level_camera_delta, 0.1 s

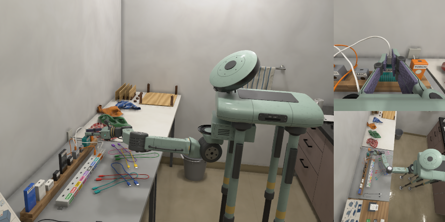R -451 788 1899, -98 12 13, 13 -1 99, 11. Base. Camera 1734, 1 31 95, 100 -4 0

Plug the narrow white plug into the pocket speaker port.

R499493500499500497489
